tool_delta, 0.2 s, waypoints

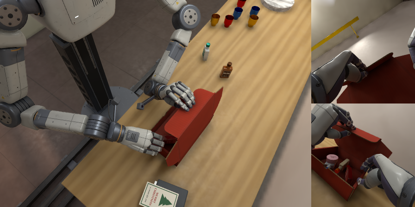R -1 723 269, 49 86 13, 83 -42 -36, 29, tips 15 25 125, 21 69 125, 4 70 125, -12 70 122, -28 72 109. L 107 605 339, 68 -7 -73, 11 99 0, 0, tips 15 -37 124, 21 -50 125, 4 -49 123, -13 -48 122, -27 -48 109. Base. Camera 823, 0 86 51, 100 0 0

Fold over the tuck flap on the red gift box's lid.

R497495509501500500517t497484501i500500500m500500500r500500500l500500500 L500505503498500500500t502477490i499515494m500504498r501506497l500500500 B500500500
